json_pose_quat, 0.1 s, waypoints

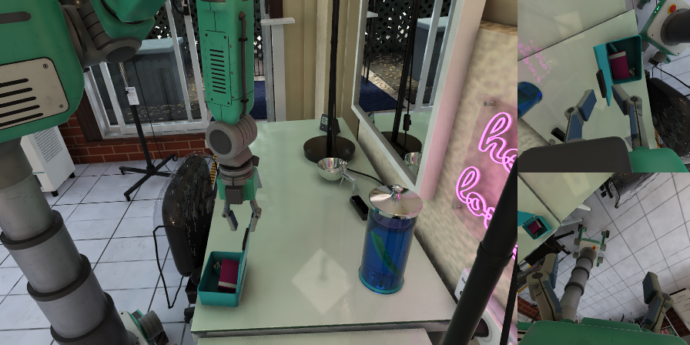R 387 -104 496, 0 0 -100, 0 -100 0, 116. L 344 346 201, 0 0 -100, -77 -64 0, 28. Base. Camera 786 36 657, -66 55 -52, 67 74 -7
{"right": {"position": [0.387, -0.104, 0.496], "rotation": [0.001, 1.000, 0.000, -0.001], "gripper": 0.116}, "left": {"position": [0.344, 0.346, 0.201], "rotation": [0.000, 0.906, -0.423, -0.002], "gripper": 0.028}, "base": [0.000, 0.000, 0.000]}

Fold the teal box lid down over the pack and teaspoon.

{"right": {"position": [0.387, -0.105, 0.495], "rotation": [0.000, 1.000, 0.000, 0.000]}, "left": {"position": [0.346, 0.345, 0.201]}}
